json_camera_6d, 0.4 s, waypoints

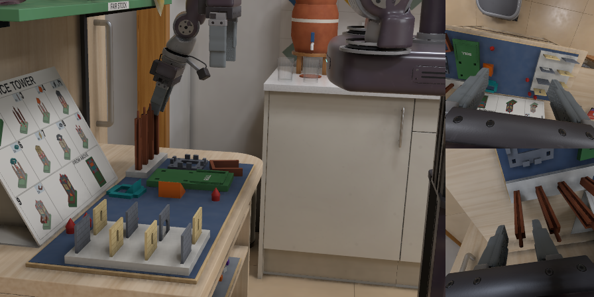R -168 -105 1697, -36 89 29, -18 24 -95, 40. L 1 -169 1229, -2 97 25, -19 24 -95, 94. Base. Camera 467, 2 -97 -25
{"right": {"position": [-0.168, -0.105, 1.697], "rotation": [0.916, 0.392, -0.079, -0.185, 0.240, -0.953], "gripper": 0.040}, "left": {"position": [0.001, -0.169, 1.229], "rotation": [0.982, 0.065, -0.176, -0.186, 0.238, -0.953], "gripper": 0.094}, "base": [0.000, 0.000, 0.000]}

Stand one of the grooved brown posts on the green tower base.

{"right": {"position": [-0.170, -0.099, 1.699], "rotation": [0.915, 0.396, -0.078, -0.185, 0.240, -0.953], "gripper": 0.040}, "left": {"position": [0.001, -0.169, 1.229], "rotation": [0.982, 0.065, -0.176, -0.186, 0.239, -0.953], "gripper": 0.094}, "base": [0.000, 0.000, 0.000]}
